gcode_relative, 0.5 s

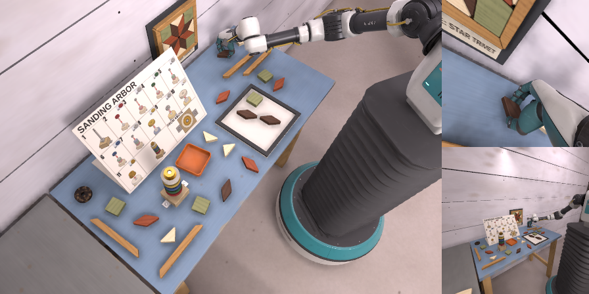R 367 -675 19, 0 0 -100, 31 -95 0, 32, tips 15 24 124, 24 70 125, 6 71 125, -10 40 62, -21 39 56. Base. Camera 810 260 1051, -21 -43 -88, -92 38 3

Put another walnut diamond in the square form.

G91 G1 X0.3 Y0.2 Z9.5 A0.0 B0.0 C0.0 S16.9
M100 (ring) 0.1 0.9 -0.9
M100 (little) -0.3 1.1 -1.6
